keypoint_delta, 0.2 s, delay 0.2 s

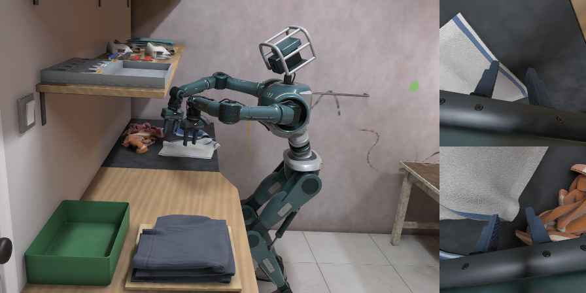R -230 623 2127, -17 99 -1, -80 -14 -59, 40. L -107 618 1937, -10 99 10, -76 -1 -65, 42. Base. Camera 1516, 2 31 95, 100 -6 0

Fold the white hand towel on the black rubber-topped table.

R510507462483498512506501488 L531507512515501483492499503 B500500500
